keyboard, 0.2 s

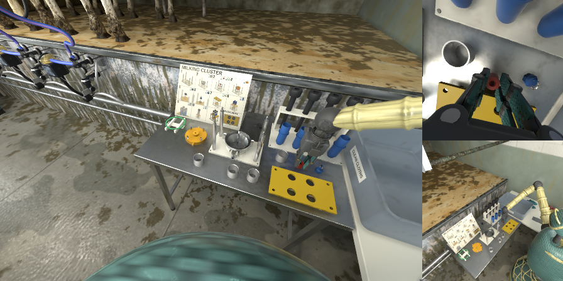R 397 570 428, -1 100 0, 94 0 -35, 24. Camera 623, 0 71 70, 100 0 0

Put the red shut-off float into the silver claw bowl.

> a4 r43 w2 x6
